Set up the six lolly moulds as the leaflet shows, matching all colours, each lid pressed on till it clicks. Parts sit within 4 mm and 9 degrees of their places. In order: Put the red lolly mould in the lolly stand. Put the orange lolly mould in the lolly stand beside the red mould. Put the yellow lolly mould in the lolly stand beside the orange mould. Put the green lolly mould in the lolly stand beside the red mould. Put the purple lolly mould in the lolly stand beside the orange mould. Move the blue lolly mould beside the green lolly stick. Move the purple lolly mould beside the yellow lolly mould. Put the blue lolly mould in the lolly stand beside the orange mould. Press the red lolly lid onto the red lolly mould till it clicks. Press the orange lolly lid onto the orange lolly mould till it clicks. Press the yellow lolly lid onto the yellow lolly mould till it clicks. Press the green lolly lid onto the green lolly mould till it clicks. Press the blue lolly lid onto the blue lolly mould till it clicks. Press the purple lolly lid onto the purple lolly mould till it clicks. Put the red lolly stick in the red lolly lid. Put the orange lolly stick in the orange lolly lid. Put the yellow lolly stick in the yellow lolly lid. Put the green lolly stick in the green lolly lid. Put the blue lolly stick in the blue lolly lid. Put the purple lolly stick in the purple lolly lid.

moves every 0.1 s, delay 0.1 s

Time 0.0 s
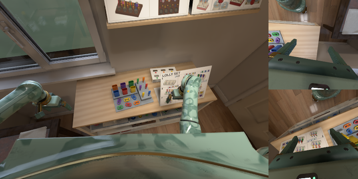C559 R568664326501600500400501497110e549610256 L387651310500600501400500498110e370576241 E498559

hold
R497498499e502501498
R491495499e502501496
R480490497e502501494
R469484496e501502492
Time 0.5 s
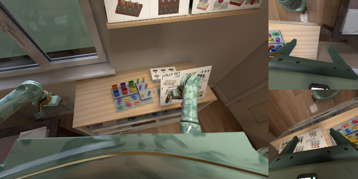C559 R565662325501600500400501497110e550610255 L387651310500600501400500498110e370576242 E498559

R459479495e501502493
R453476494e499501496
R452476494e497499499
R454478494e499499503
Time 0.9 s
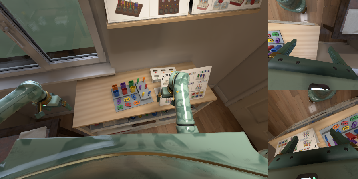C559 R547653323501600501400501497110e550611252 L387651310500600501400500498110e370576242 E498559

R460480495e498499506
R470485496e496499506
R480490498e496499504
R488494498e498499503
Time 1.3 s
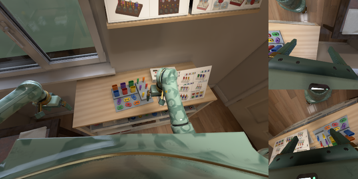C559 R532646322501600500400501497110e549610254 L387651310500600501400500498110e370576242 E498559

R494497499
hold
hold
R500499500
Re506500501
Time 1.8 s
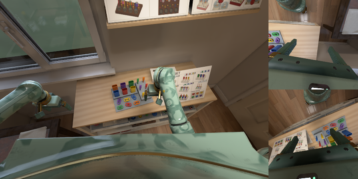C559 R530645321501600500400501497110e548610255 L387651310500600501400500498110e370576242 E498559

Re514500504
Re517500505
hold
hold
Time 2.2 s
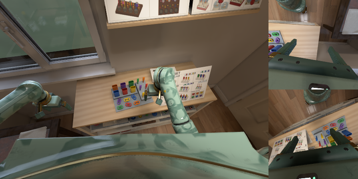C559 R529644321501600500400501497110e552610256 L387651310500600501400500498110e370576242 E498559

hold
hold
B500499503
B500496511
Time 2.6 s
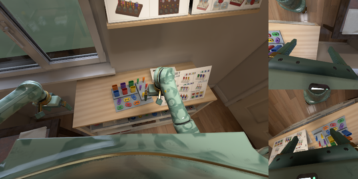C559 R530644321501600500400501497110e553610256 L387651310500600501400500498110e370576242 E498559

B499492522
B498488532
B499484541
B499481550
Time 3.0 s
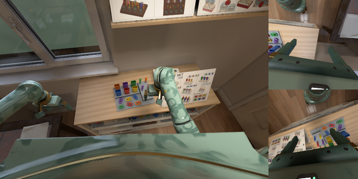C559 R530645321501600500400501497110e553610256 L387651310500600501400500498110e370576241 E498559

L501499500 B498478559
B498475566
B499473571
B499472574
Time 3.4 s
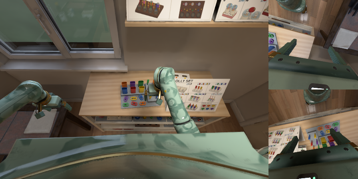C559 R530645321501600500400501497110e553610256 L388651310500600501400500498110e370576241 E498559

R501500500 B498471578
B498470581
B498469581
B499470578
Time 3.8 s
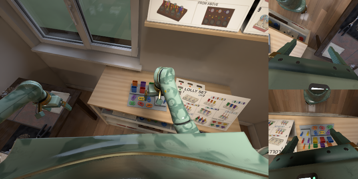C559 R530645321501600500400501497110e553610256 L387651310500600501400500498110e370576241 E498559

B499471577
B498473572
B498474568
B499477560
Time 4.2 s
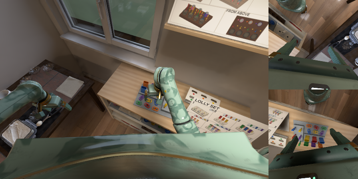C559 R529645321501600500400501497110e553610256 L387651310500600501400500498110e370576241 E498559

B499480553
B498484545
B499487535
B499491524
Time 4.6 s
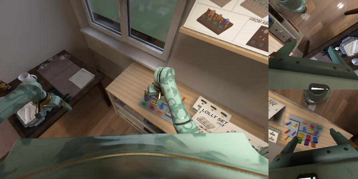C559 R529645321500600500400500497110e552610256 L387651310500600501400500498110e370576241 E498559

B499495514
hold
hold
hold
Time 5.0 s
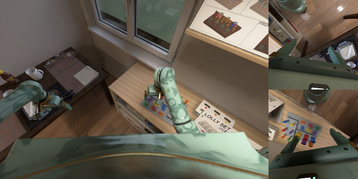C559 R529644321501600500400501497110e553610256 L387651310500600501400500498110e370576242 E498559

hold
hold
hold
R502499501501499499500
